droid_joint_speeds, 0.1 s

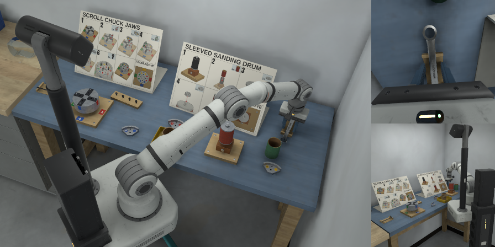R joints 1 63 51 0 66 149, 787 -15 886, 0 0 -100, -50 87 0, 36. Torso joints 506. Base. Camera -233 -716 2203, 37 55 -75, 84 -55 1

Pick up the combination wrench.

[0.00, 0.00, -0.01, 0.00, 0.02, 0.00, 1.00, 0.000, 0.000, 0.000, 0.00]
